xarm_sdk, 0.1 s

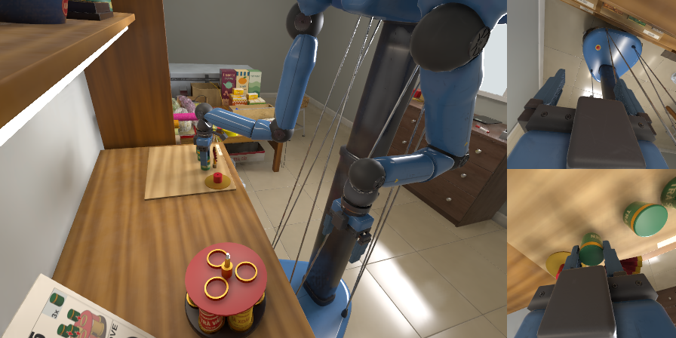R 335 -446 61, 0 0 -100, -51 -86 0, 42. L 166 216 131, 0 0 -100, 0 -100 0, 94. Base. Camera 629 516 645, -42 -74 -53, -89 45 8
right.set_servo_cartesian([334.6, -445.5, 60.9, -179.9, -0.2, -30.6])
right.set_gripper_position(381)
left.set_servo_cartesian([165.6, 215.7, 130.8, 180.0, 0.0, 0.1])
left.set_gripper_position(850)
base.move(0.0, 0.0, 0.0)

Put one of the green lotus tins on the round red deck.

right.set_servo_cartesian([339.9, -433.8, 88.1, -180.1, -0.9, -28.5])
right.set_gripper_position(280)
left.set_servo_cartesian([165.5, 215.9, 131.0, 180.0, 0.0, 0.1])
base.move(0.1, 0.1, 0.0)
